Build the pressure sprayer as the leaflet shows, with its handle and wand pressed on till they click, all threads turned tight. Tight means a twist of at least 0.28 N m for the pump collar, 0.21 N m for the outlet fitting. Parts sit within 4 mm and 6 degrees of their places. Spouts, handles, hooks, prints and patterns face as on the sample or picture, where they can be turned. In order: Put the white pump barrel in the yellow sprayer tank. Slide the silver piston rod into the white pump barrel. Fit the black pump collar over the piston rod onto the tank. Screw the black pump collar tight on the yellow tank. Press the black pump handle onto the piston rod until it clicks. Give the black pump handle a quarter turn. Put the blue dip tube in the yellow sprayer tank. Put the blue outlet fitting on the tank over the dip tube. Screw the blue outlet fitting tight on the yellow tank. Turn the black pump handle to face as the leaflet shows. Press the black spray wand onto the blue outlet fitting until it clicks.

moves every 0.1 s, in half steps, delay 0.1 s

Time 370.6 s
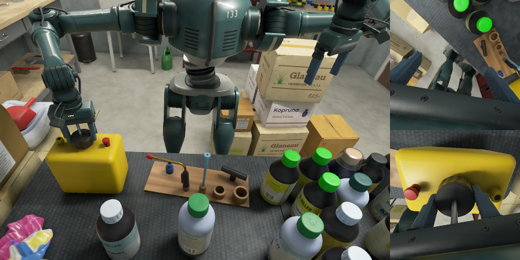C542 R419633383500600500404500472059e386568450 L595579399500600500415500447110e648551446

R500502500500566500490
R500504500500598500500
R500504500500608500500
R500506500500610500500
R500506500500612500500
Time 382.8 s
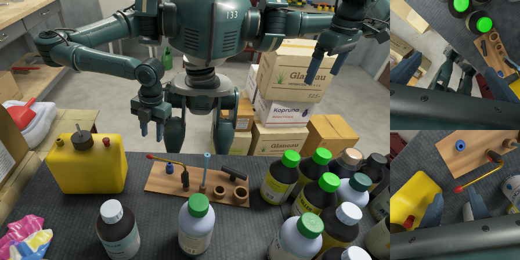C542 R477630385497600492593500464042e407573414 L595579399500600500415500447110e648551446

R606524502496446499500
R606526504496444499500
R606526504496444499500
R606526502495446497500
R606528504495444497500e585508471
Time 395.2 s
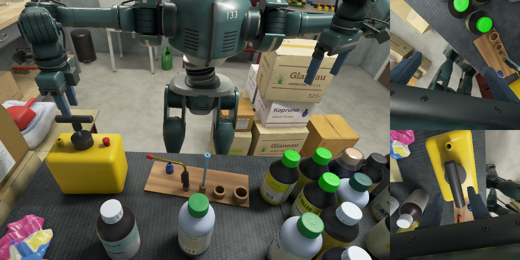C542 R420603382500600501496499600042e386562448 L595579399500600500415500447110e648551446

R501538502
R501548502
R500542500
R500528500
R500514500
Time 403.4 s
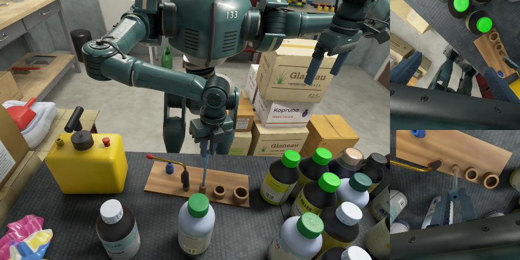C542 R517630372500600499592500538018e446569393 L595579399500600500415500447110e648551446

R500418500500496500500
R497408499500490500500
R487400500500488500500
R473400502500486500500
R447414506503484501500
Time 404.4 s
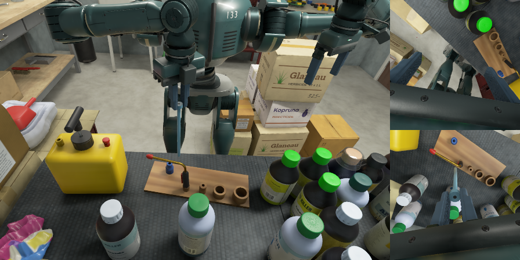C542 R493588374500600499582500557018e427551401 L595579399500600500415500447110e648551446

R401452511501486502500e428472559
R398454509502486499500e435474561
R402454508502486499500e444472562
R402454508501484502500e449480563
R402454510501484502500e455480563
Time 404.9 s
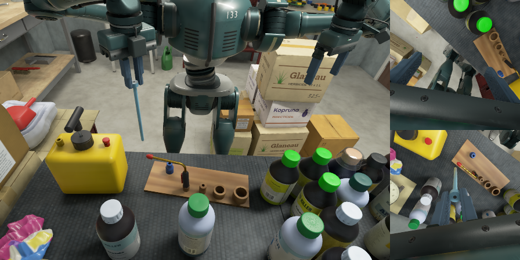C542 R465575377500600500573500568018e408542417 L595579399500600500415500447110e648551446

R401454511500486500500e460478565
R401452511500486500500e467482561
R402454510501484502500e474482557
R402454508501484502500e480480555
R402454508500484500500e485478551
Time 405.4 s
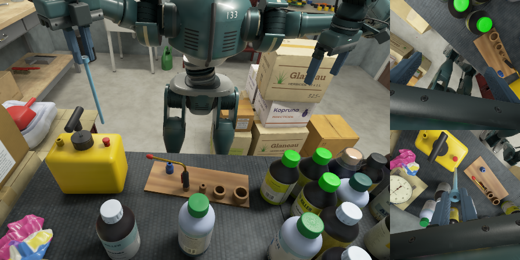C542 R438562380500600500562500578018e398537434 L595579399500600500415500447110e648551446

R401454511500484500500e489480543
R404458510501486502500e494476542
R415480508501488502500e494486535
R430508505501488502500e490506526
R457548503501488502500e481528521
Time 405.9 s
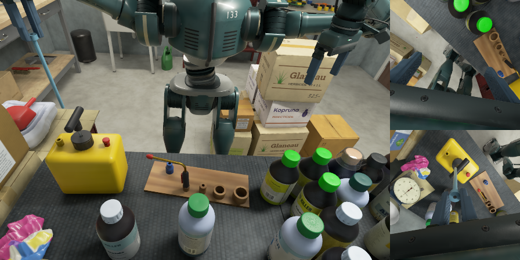C542 R413553382501600500551500586018e394532446 L595579399500600500415500447110e648551446

R479580500498488501500e476544516
R492594501498486501500e476550516
R498588501500488500500e481548512
R502566499500492500500
R502540499500494500500
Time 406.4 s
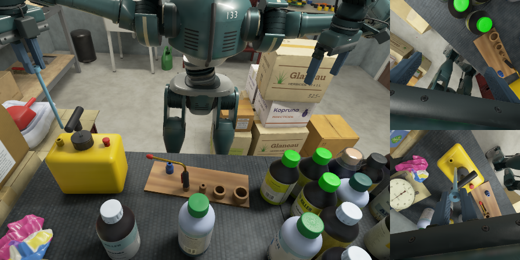C542 R408575383500600500541500591018e389543451 L595579399500600500415500447110e648551446

R501518502
hold
hold
hold
R493502498
R486504496
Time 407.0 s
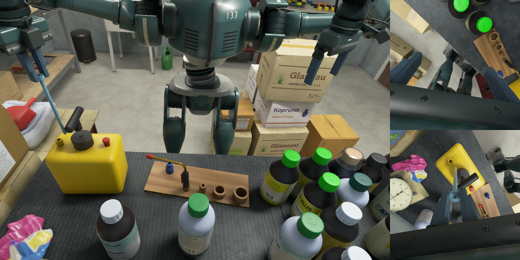C542 R408578383500600499539501592018e388546452 L595579399500600500415500447110e648551446

R476510497
R472514496
R478514497
R489514497
R496514499
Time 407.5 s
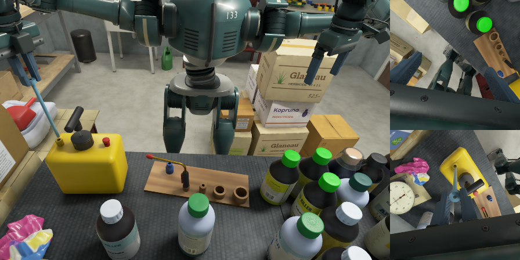C542 R402581382500600499539501592018e387548452 L595579399500600500415500447110e648551446

R500514500
R500514500
R500514500
hold
hold
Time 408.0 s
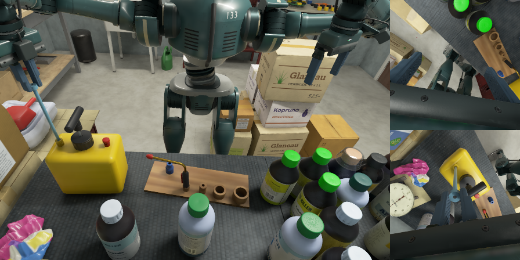C542 R402585382500600500539501592018e387550453 L595579399500600500415500447110e648551446

hold
R500510500
R500524500
R500546500
R501566502
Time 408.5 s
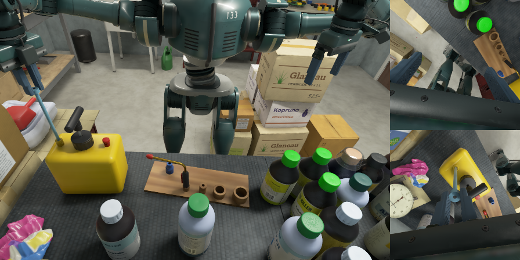C542 R402589382500600500539501592018e386551453 L595579399500600500415500447110e648551446

R501580502
R500584500
R500586500
R501588502e494532506
R501586502e497526503
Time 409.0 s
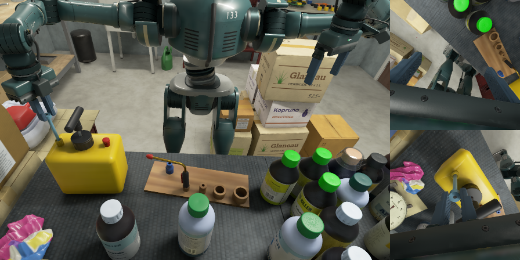C542 R402611382499600500539501592018e385558455 L595579399500600500415500447110e648551446

R501582502e499514498
R500564500e499510496
R500548500
R500532500
R500520500
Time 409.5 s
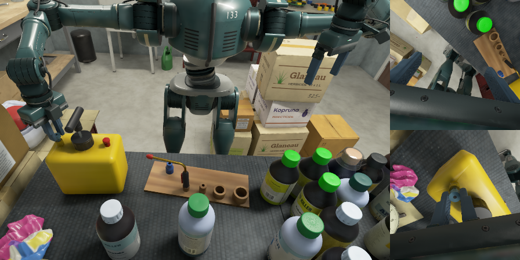C542 R402629382500600500539501592018e385562455 L595579399500600500415500447110e648551446

R500510500
hold
hold
R500500500500500500516
hold
hold
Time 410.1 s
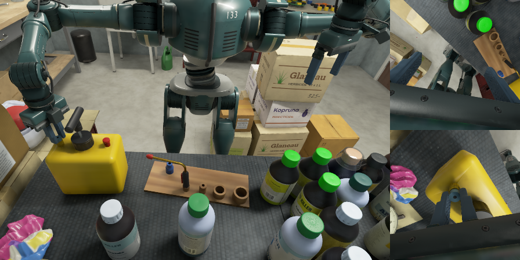C542 R402631382500600500539501592018e385563454 L595579399500600500415500447110e648551446

hold
hold
hold
hold
R500486500
R500470500500498500500
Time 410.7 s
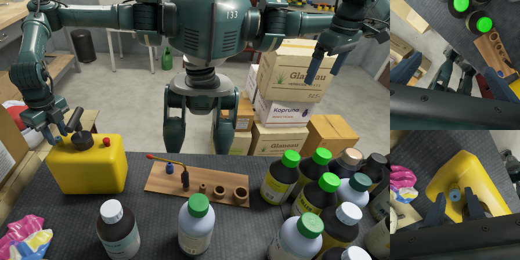C542 R402631382500600500539500592034e385563454 L595579399500600500415500447110e648551446

R502446499500490500500
R506424500500480500504
R520410502500474500500
R537406505500472500500
R562422510500472500500
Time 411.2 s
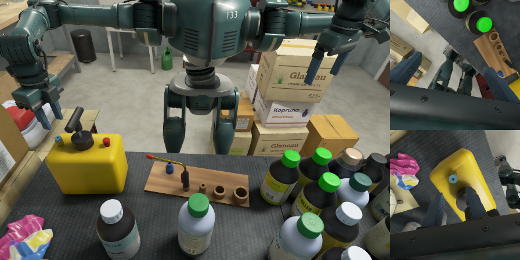C542 R405612382500600499524501597038e385561455 L595579399500600500415500447110e648551446

R583448511502472499500
R597474513502472499500
R602498516500472500500e512472467
R604514515500472500500e513476462
R601524514502472499500e518478452
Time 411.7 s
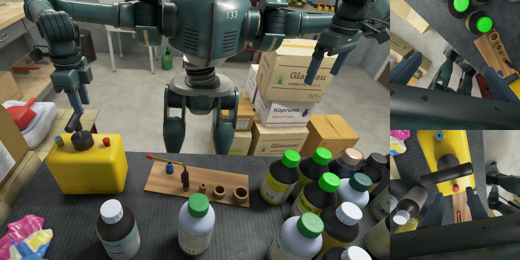C542 R429603386499600499497501600038e387556449 L595579399500600500415500447110e648551446

R604532515502472499500e522480445
R601530514499472498500e529478440
R599534515499470498500
R599540515501470497500
R595548514501472497500
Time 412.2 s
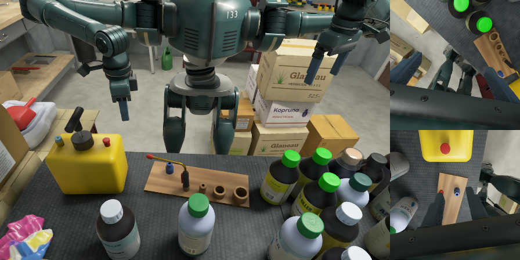C542 R457612390499600500470500595038e394550433 L595579399500600500415500447110e648551446

R588558512499472498500
R575570512500472500500e557510429
R566582510500472500500e558520433
R554588506499472498500e549532444
R544596505499470498500e547542451
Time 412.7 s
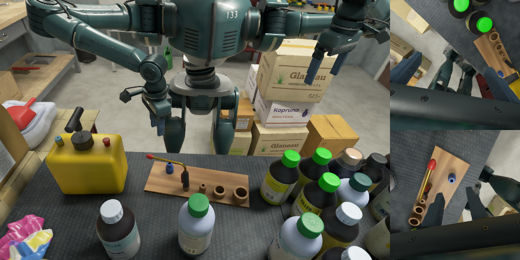C542 R479630393499600500446500584038e409551413 L595579399500600500415500447110e648551446

R531602505499472498500
R522602503499472498500
R513596502500474500500
R506584500500476500500
R504562499499482498500
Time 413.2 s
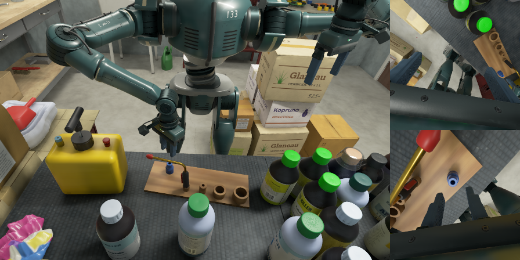C542 R486657394499600500426499567038e420565403 L595579399500600500415500447110e648551446

R502538499499490498500
R498518501500496500500
hold
hold
hold
R503506497
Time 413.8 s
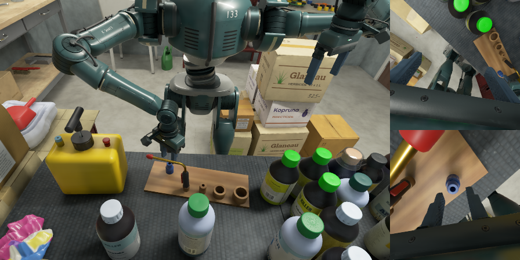C542 R486665394500600500421500562038e422571402 L595579399500600500415500447110e648551446

R505516496e511506494
R503528497e513512494
R501536497e511516494
R499532498e508518498
R500520500
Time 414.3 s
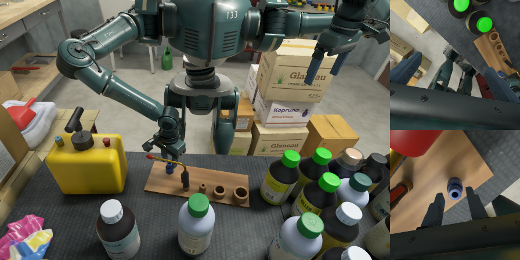C542 R487671393500600500421500562038e425574401 L595579399500600500415500447110e648551446

R502510499
hold
R500500500
R500498500498500501462
hold
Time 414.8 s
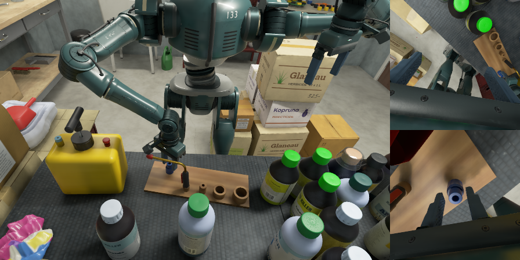C542 R487673393500600500421500562038e425576401 L595579399500600500415500447110e648551446

R500500500
hold
hold
hold
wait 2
R500488500
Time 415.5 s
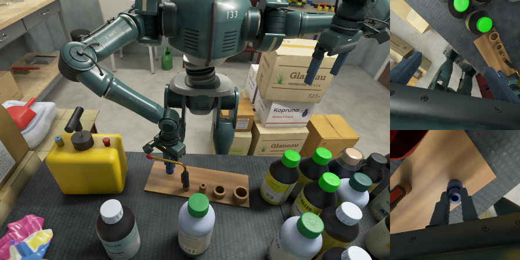C542 R487673393500600499421500562020e425576401 L595579399500600500415500447110e648551446

R498472501502498499500
R495446497500494500500
R489424497500492500500
R475410495500492500500
R462406493502490499500
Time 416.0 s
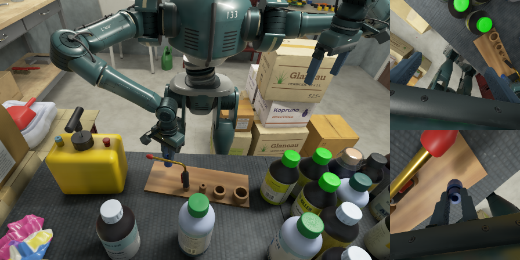C542 R485660393500600499419500558020e421568402 L595579399500600500415500447110e648551446

R451408491502490499500
R444414489500490500500e447446551
R437416487500488500500
R431420486501488502500
R428426485501490502500
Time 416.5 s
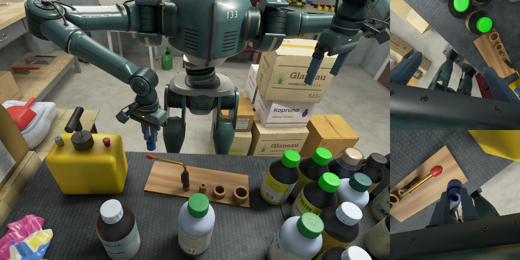C542 R470635390501600499413501549020e406554415 L595579399500600500415500447110e648551446

R426428486502490499500
R424428484502490499500
R424428484501490502500
R426430484501488502500
R425430482500488500500
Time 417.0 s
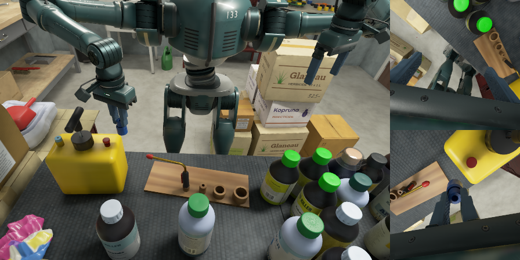C542 R449615386501600500409501541020e393551434 L595579399500600500415500447110e648551446

R423430483500490500500
R422428485501490502500e489494533
R422428485501490502500e493490525
R421432483501490502500
R417446482501488502500
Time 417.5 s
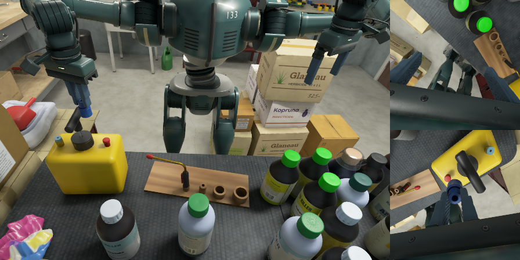C542 R427595382501600500405501531020e389551445 L595579399500600500415500447110e648551446

R414464481500490500500
R424500484500492500500
R435536487499490503500
R453572490499490503500
R471594495500490500500
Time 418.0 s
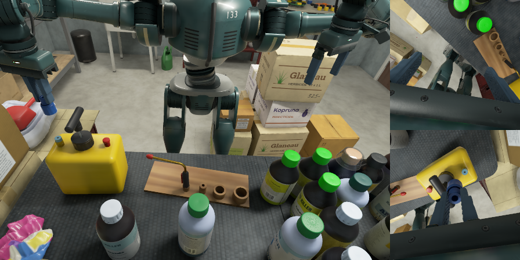C542 R407594378501600500402501522020e387553448 L595579399500600500415500447110e648551446

R484598497500490500500
R491588499500492500500
R498560501500494500500
R501538502500496500500e499500504
R500516500
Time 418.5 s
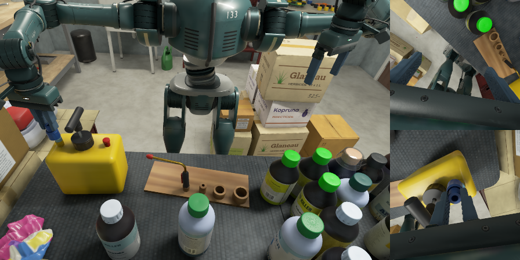C542 R404616377500600501401500514020e386559450 L595579399500600500415500447110e648551446

hold
R500500500
hold
R501500502
R497502509
R493506519
R493510523
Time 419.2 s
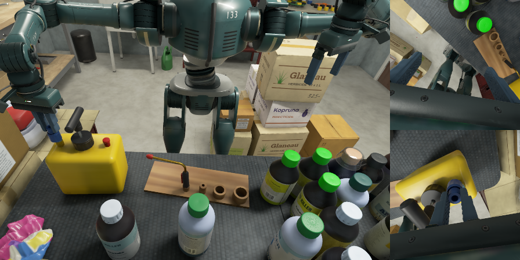C542 R403617378500600501401500514020e386559451 L595579399500600500415500447110e648551446

R492512521
R495512512
R497514503
R500514500
R500514500
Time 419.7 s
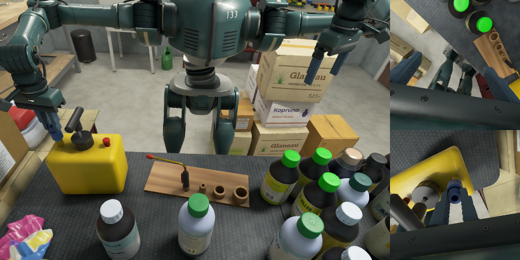C542 R402621382500600501401500514020e385561455 L595579399500600500415500447110e648551446

hold
hold
R500500500
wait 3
R500504500
R500510500
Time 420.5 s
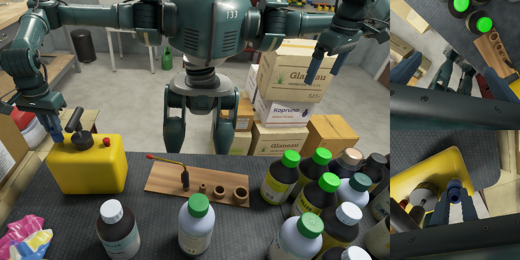C542 R402623382500600501401500514020e385561455 L595579399500600500415500447110e648551446

R499516498
R499522498
R499528498
R498530501
hold
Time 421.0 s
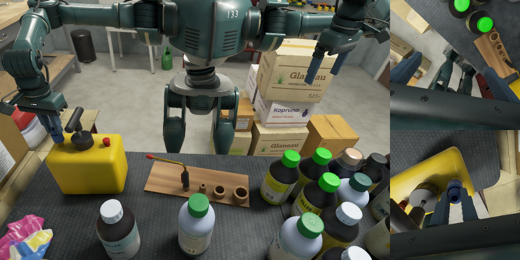C542 R402623382499600500401499514020e385561454 L595579400500600499415499447110e648551446

hold
R497522499
R497514499
R497504499
R498498501
R497496499
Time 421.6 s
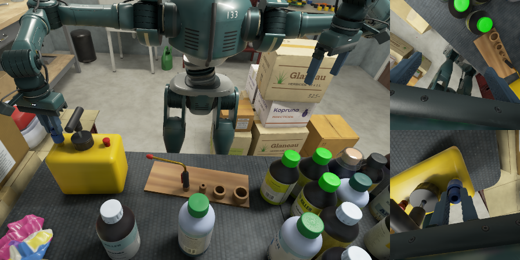C542 R402623382500600501401500514020e385562454 L595579399500600500415500447110e648551446

hold
R499502498
R500508500
R500510500
R500512500
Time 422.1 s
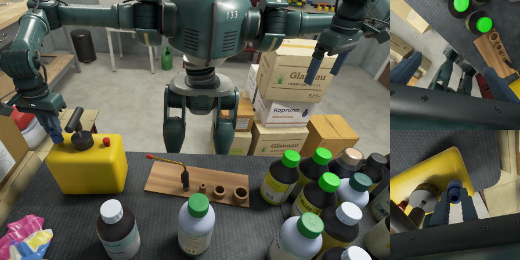C542 R402623382500600501401500514020e385562454 L595579399500600500415500447110e648551446

R500516500
R499520503
R499524503
R499528503
R499528503499500498500
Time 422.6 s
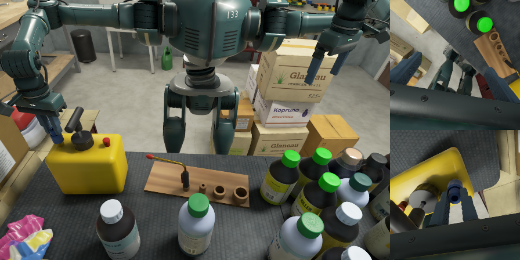C542 R402623381500600501401499514020e385561454 L595579399500600499415499447110e648551446

hold
hold
R499520504
R499512504
R499504503
R499498503
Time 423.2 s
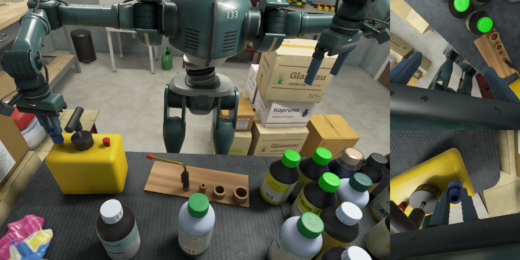C542 R402623381500600500401500514020e385562454 L595579399500600500415499447110e648551446

R499496503
R499496503
R498502501
R500508500
R500510500
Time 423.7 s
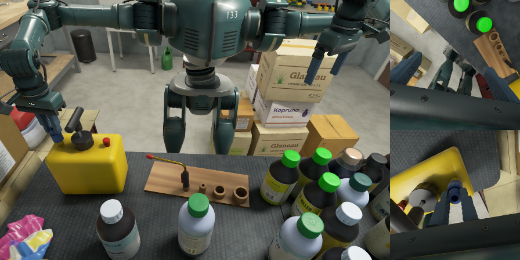C542 R401623382501600500401501514020e385562455 L595579399500600500415500447110e648551446

R500514500
R500518500
R500522500
R500526500
R500528500
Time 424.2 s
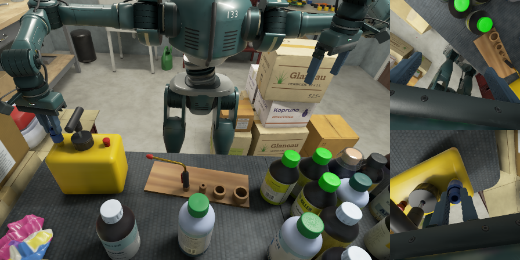C542 R401623382500600500401500514020e385562455 L595579400500600499415499447110e648551446

R500530500
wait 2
R500522500
R500514500
R500504500
R500498500
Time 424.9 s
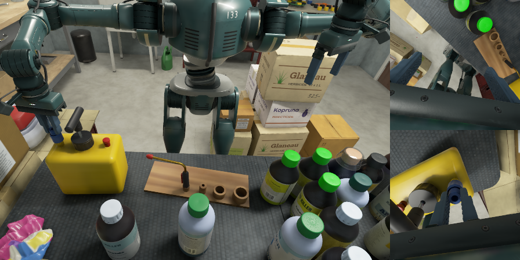C542 R401623382500600500401500514020e385562455 L595579399500600500415500447110e648551446

R500496500
hold
R499502498
R499508498
R500510500
